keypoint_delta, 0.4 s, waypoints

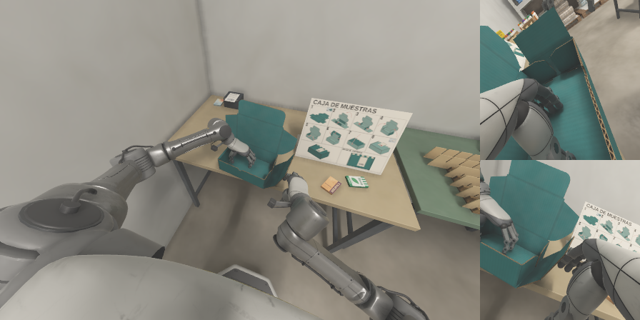R 171 556 318, -13 94 33, 40 -25 88, 84, tips 10 1 134, 24 101 136, 6 103 135, -11 104 131. L 5 641 526, 0 100 0, -98 0 19, 76, tips 11 -5 134, 25 -97 135, 7 -98 134, -11 -99 131. Base. Camera 1439, 0 76 65, 100 0 0

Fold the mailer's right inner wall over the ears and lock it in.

R493487519514502472486507493t500498500i501503500m500499500r500500500 L499507501493500498501502496t500501500i500499500m500499501r500501500 B500500500
